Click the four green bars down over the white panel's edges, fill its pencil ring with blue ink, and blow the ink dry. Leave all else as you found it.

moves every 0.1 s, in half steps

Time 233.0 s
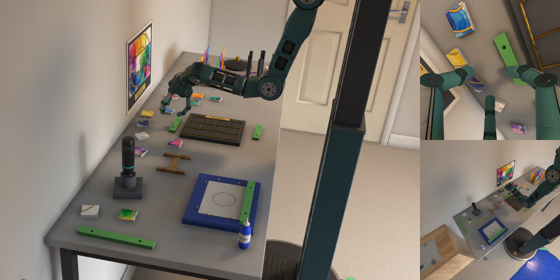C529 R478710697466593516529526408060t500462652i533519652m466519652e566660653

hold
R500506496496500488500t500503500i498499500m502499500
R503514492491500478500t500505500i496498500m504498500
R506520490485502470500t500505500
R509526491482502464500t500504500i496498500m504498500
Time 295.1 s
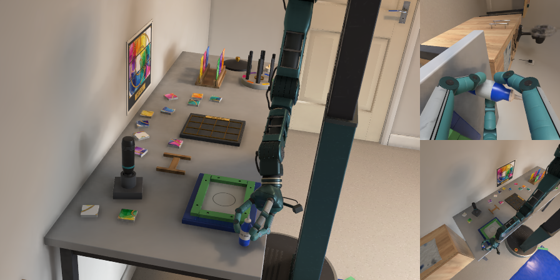C529 R543714519456541420438422494028t500484652i514508652m471517654e573652623

R497458515494508480500
R496454527489510470500
R493454539484514456500
R492460547479518446500
R492468549477520442500
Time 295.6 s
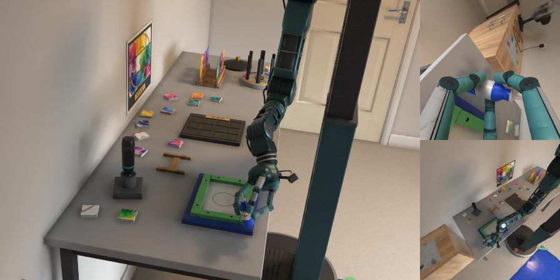C529 R542702528462546420413452513028t500484652i514508652m471517654e573658636

R491476552478520439500
R491482552478520439500
R491488552478520439500
R491492552478520439500
R491496552478520439500
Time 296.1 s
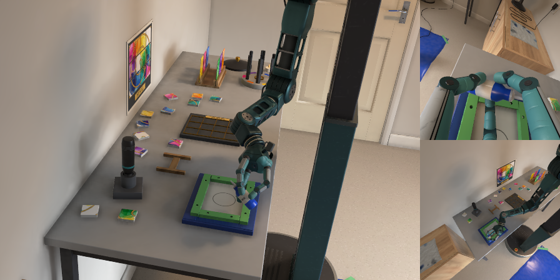C529 R540698543475548416407511534028t500484652i514508652m471517654e574661650

R493502553478520439500
R493508553478520439500
R492514549480520443500
R491518545480518447500
R494518537483516457500
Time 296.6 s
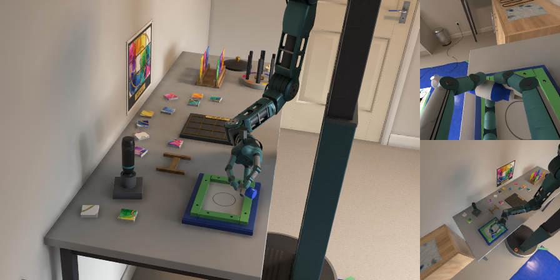C529 R538702556484542411434563542028t500484652i514508652m471517654e578662657

R497516529488512468500
R497510515495506482500
R500502504
hold
hold
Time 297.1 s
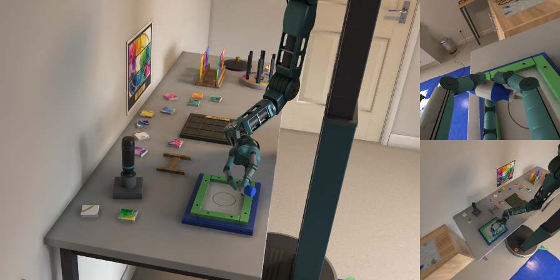C529 R537703559485541410443571542028t500484652i514508652m471517654e579662659

R492502497497506486500
R484502495493514470500
R479502495492520459500
R478504496491522451500
R476504497491524446500
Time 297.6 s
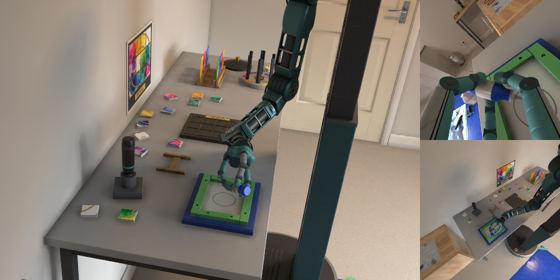C529 R533704558486540410478588542028t500484652i514508652m471517654e578662657

R475502499491526446500
R476502501492524450500
R479504502493520456500
R487502500493514470500
R493500499496508484500
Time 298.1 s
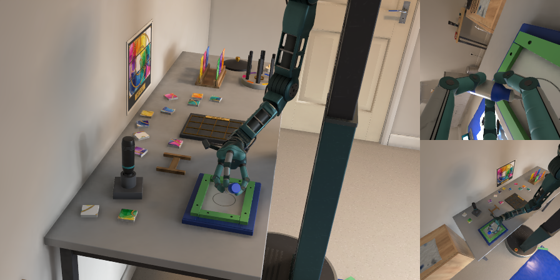C529 R527705558485540409521591537028t500484652i514508652m471517654e578662657

hold
hold
hold
hold
hold
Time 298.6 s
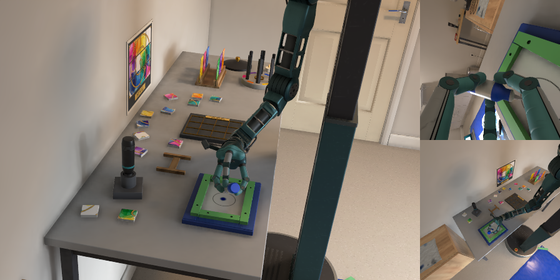C529 R527705558485540410522590536028t500484652i514508652m471517654e578662657

hold
hold
hold
hold
hold
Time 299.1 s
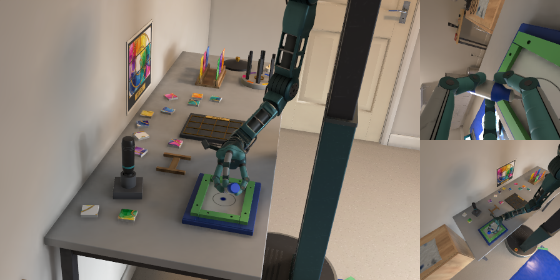C529 R527705558485540410522590536028t500484652i514508652m471517654e578662657

hold
hold
hold
hold
hold
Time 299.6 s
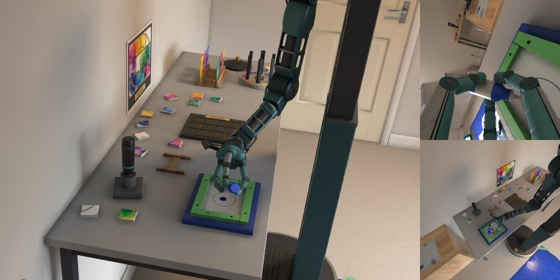C529 R527705558485540410522590536028t500484652i514508652m471517654e578662657

hold
hold
hold
hold
hold
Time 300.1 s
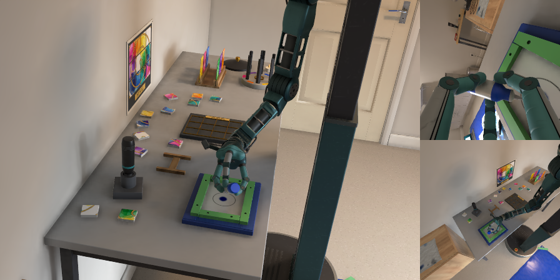C529 R527705558485540410522590536028t500484652i514508652m471517654e578662657

hold
hold
hold
R500500500502500499500
hold
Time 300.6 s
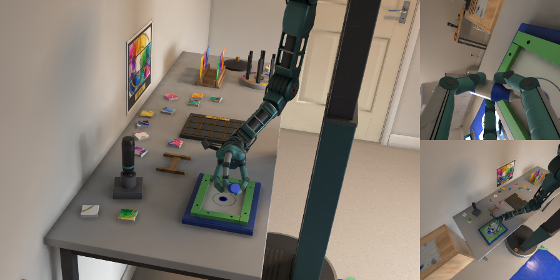C529 R527705558485541410522590537028t500484652i514508652m471517654e578662657

hold
hold
hold
hold
hold
